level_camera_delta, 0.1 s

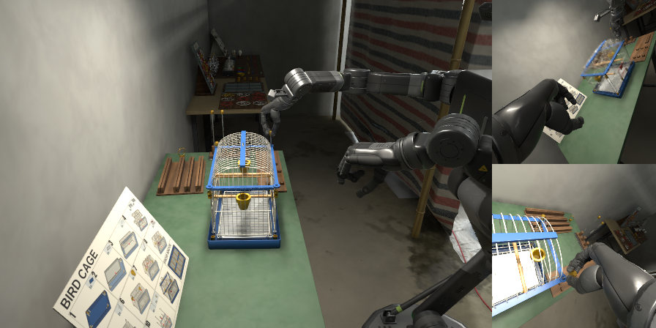R 79 471 1216, -1 100 0, -66 -1 75, 7, tips 15 36 124, 24 55 125, 6 60 125, -10 43 56, -22 42 50. L 213 376 651, -26 94 22, 72 34 -60, 17, tips 15 -24 125, 15 -69 125, 7 -43 74, -10 -40 66, -21 -39 59. Base. Camera 752, -1 44 90, 100 2 0

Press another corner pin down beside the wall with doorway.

R500518501500500500493t500511496i499498499m500490495r500500500l500500500 L500500500500500500499t500500500i500500500m500500500r500500500l500499499 B500500500
